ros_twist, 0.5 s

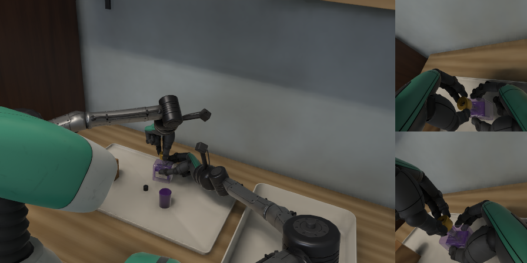R 678 -72 53, 1 91 -42, 100 -2 0, 34, tips 15 20 124, 24 69 126, 7 70 126, -10 43 56, -22 42 51. L 674 -64 102, 0 0 -100, -87 -50 0, 18, tips 15 -32 124, 23 -65 125, 6 -64 125, -10 -43 56, -22 -42 51. Base. Camera -111 -278 638, 87 13 -48, 19 -98 9

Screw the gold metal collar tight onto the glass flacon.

right_twist: {linear: {x: 0.000, y: 0.000, z: 0.000}, angular: {x: 0.00, y: 0.00, z: 0.00}}
right_gripper: {position: 0.020}
right_thumb: {thumb_x: 0.000, thumb_y: 0.000, thumb_z: 0.000}
right_index: {index_x: 0.000, index_y: 0.000, index_z: 0.000}
right_middle: {middle_x: 0.000, middle_y: 0.000, middle_z: 0.000}
right_ring: {ring_x: 0.000, ring_y: 0.000, ring_z: 0.000}
right_little: {little_x: 0.000, little_y: 0.000, little_z: 0.000}
left_twist: {linear: {x: 0.000, y: 0.000, z: -0.016}, angular: {x: 0.00, y: 0.00, z: 0.00}}
left_gripper: {position: 0.003}
left_thumb: {thumb_x: 0.000, thumb_y: 0.000, thumb_z: 0.000}
left_index: {index_x: 0.000, index_y: 0.000, index_z: 0.000}
left_middle: {middle_x: 0.000, middle_y: 0.000, middle_z: 0.000}
left_ring: {ring_x: 0.000, ring_y: 0.000, ring_z: 0.000}
left_little: {little_x: 0.000, little_y: 0.000, little_z: 0.000}
cmd_vel: {linear: {x: 0.000, y: 0.000}, angular: {z: 0.000}}
